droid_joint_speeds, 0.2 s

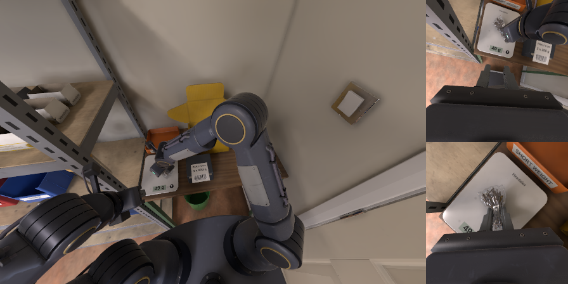R joints -44 50 1 100 -37 22 29, 424 161 918, 30 32 -90, 72 -69 0, 16. L joints -43 -37 1 140 -33 68 57, 241 190 1082, 48 -6 -87, 10 -99 13, 28. Torso joints 517. Base. Head -11 50. Camera 47 -13 1525, 62 -12 -77, -19 -98 0

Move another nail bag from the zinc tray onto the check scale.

[0.06, 0.04, 0.02, 0.01, -0.02, -0.07, -0.05, 0.49, 0.00, 0.00, 0.00, 0.00, 0.00, 0.00, 0.00, 0.75, 0.000, 0.000, 0.000, 0.00, 0.00, 0.00]
